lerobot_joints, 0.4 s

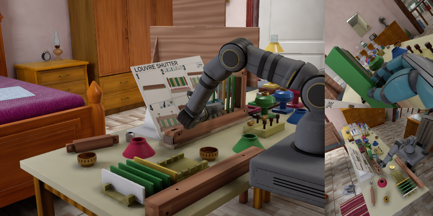R joints -9 63 -10 84 97 -83 56, 544 -205 123, 63 -78 0, -78 -63 -1, 5, tips 12 31 105, 20 49 105, 6 48 106. Torso joints 519. Base. Camera -262 1008 479, 64 -72 -25, -75 -66 -3
{"j1.pos": -8.7, "j2.pos": 63.1, "j3.pos": -10.4, "j4.pos": 83.5, "j5.pos": 97.3, "j6.pos": -83.0, "j7.pos": 56.0, "grip.pos": 6, "thumb_x.pos": 12.2, "thumb_y.pos": 31.0, "thumb_z.pos": 104.6, "index_x.pos": 20.4, "index_y.pos": 48.6, "index_z.pos": 105.0, "middle_x.pos": 5.7, "middle_y.pos": 48.3, "middle_z.pos": 105.5, "t1.pos": 518.7, "forward.pos": 0.0, "left.pos": 0.0, "turn_left.pos": 0.0}

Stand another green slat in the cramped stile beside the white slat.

{"j1.pos": -8.7, "j2.pos": 63.1, "j3.pos": -10.4, "j4.pos": 83.5, "j5.pos": 97.3, "j6.pos": -83.0, "j7.pos": 56.0, "grip.pos": 15, "thumb_x.pos": 12.1, "thumb_y.pos": 27.0, "thumb_z.pos": 104.6, "index_x.pos": 20.3, "index_y.pos": 52.2, "index_z.pos": 105.0, "middle_x.pos": 5.6, "middle_y.pos": 51.9, "middle_z.pos": 105.5, "t1.pos": 518.8, "forward.pos": -0.1, "left.pos": 0.0, "turn_left.pos": 0.0}
